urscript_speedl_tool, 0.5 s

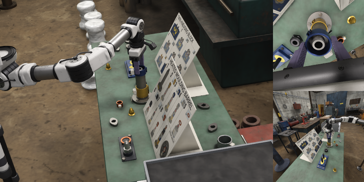R -81 992 1738, 0 100 3, -32 2 -95, 56. Base. Camera 1166, -5 54 84, 100 10 0

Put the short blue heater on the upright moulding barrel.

speedl(in_tool([0.003, 0.003, 0.119, 0.00, 0.00, 0.00]), a=5)
rq_move(148)
set_base([0.000, 0.000, 0.000])
